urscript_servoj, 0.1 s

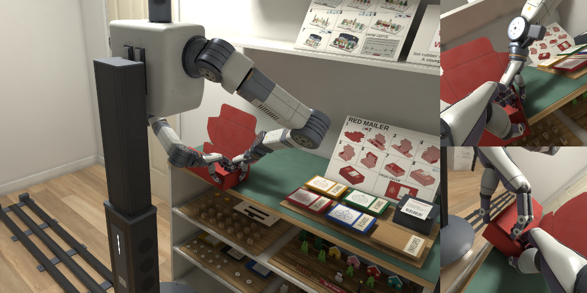R joints 41 48 -90 100 -100 35 127, 348 -118 890, 0 0 -100, -6 100 0, 8, tips 15 46 123, 21 68 125, 4 69 124, -12 68 121, -27 68 109. L joints 26 12 -113 100 -46 -89 115, 274 -94 926, 42 -28 -86, -89 7 -45, 52, tips 15 -15 125, 23 -85 125, 4 -79 126, -12 -79 122, -27 -81 109. Torso joints 924. Base. Camera -675 -896 1590, 69 60 -40, 67 -74 4
servoj([0.7194, 0.8293, -1.5632, 1.7452, -1.7394, 0.6035, 2.2220]) # right
rq_move(233) # right
set_thumb([0.015, 0.046, 0.123]) # right
set_index([0.021, 0.068, 0.125]) # right
set_middle([0.004, 0.069, 0.124]) # right
set_ring([-0.012, 0.068, 0.121]) # right
set_little([-0.027, 0.068, 0.109]) # right
servoj([0.4483, 0.2042, -1.9738, 1.7503, -0.7942, -1.5514, 2.0049]) # left
rq_move(117) # left
set_thumb([0.015, -0.015, 0.125]) # left
set_index([0.023, -0.085, 0.125]) # left
set_middle([0.004, -0.079, 0.126]) # left
set_ring([-0.012, -0.079, 0.122]) # left
set_little([-0.027, -0.081, 0.109]) # left
set_torso([0.924])
set_base([0.000, 0.000, 0.0000])

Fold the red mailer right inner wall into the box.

servoj([0.7222, 0.8255, -1.5610, 1.7354, -1.7222, 0.6082, 2.2080]) # right
rq_move(243) # right
set_thumb([0.015, 0.049, 0.122]) # right
set_index([0.021, 0.067, 0.125]) # right
set_middle([0.004, 0.069, 0.125]) # right
servoj([0.4535, 0.2044, -1.9567, 1.7271, -0.7381, -1.5224, 1.9979]) # left
rq_move(157) # left
set_thumb([0.014, -0.015, 0.125]) # left
set_index([0.021, -0.073, 0.125]) # left
set_little([-0.028, -0.082, 0.110]) # left
set_torso([0.923])
set_base([0.000, 0.000, 0.0003])
